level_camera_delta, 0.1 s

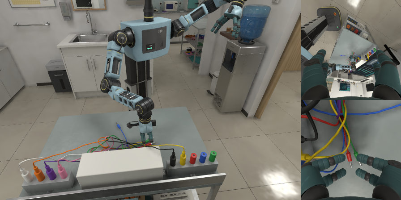R -30 683 617, 0 100 1, -20 -1 98, 20, tips 19 -18 109, 19 19 109, -19 18 109, -19 -18 109. L 408 228 977, -33 91 -23, 57 0 -82, 112, tips 19 66 131, 19 -66 131, -19 -66 131, -19 66 131. Base. Camera 734, 0 57 82, 100 1 0

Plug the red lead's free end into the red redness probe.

R533519508499488500499t500500500i500500500m500501500r500500500 L500500500
